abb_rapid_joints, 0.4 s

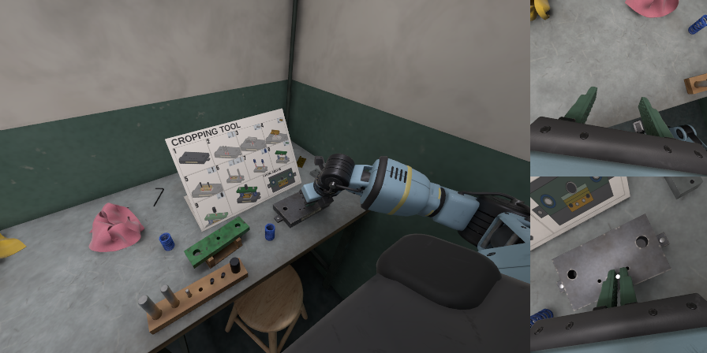R joints 49 66 -32 111 -129 76 45, 502 -427 45, 39 -9 -91, -20 -98 1, 6. L joints 60 74 -35 127 -108 73 20, 461 330 146, 42 -20 -89, -44 -90 0, 68. Torso joints 425. Base. Head -32 39. Camera 176 -45 545, 66 -41 -63, -53 -85 0
T_ROB_R: MoveAbsJ [49.1,65.5,-32.0,110.8,-129.5,76.0,45.1], vmax, fine, tool0;
T_ROB_R: g_MoveTo 6.5;
T_ROB_L: MoveAbsJ [60.3,74.3,-34.8,127.1,-108.4,73.0,20.0], vmax, fine, tool0;
T_ROB_L: g_MoveTo 67.9;
Set_torso [425.3];
Set_base [0.0,0.0,0.0];
Set_head [-32.0,39.1];

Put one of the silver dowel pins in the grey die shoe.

T_ROB_R: MoveAbsJ [49.1,65.6,-32.0,110.8,-129.3,76.0,45.1], vmax, fine, tool0;
T_ROB_R: g_MoveTo 17.5;
Set_base [-0.1,0.0,0.0];
